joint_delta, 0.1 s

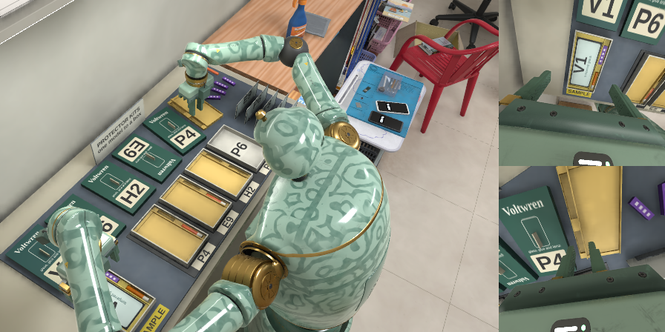R joints 132 39 -111 88 -103 102 -158, 604 -233 885, -1 1 -100, -17 -99 -1, 25. L joints 165 78 -120 114 164 -140 91, 432 402 978, -1 1 -100, 0 -100 -1, 110. Torso joints 144. Base. Camera 31 617 1898, 24 -58 -78, -86 -50 11

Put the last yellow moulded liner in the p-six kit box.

R499503500500496496505500 B500500500
